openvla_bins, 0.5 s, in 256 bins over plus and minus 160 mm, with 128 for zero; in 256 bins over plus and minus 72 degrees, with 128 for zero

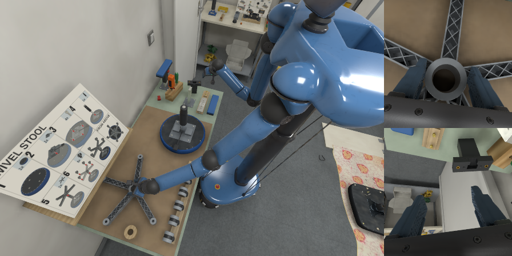R 124 -398 1345, -17 0 99, -98 13 -17, 72. L -339 345 1027, -67 26 69, 28 -78 56, 67. Base. Camera 1129, 7 -57 -82

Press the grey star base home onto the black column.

128 128 128 128 128 128 195 129 120 118 128 128 129 154 128 128 128
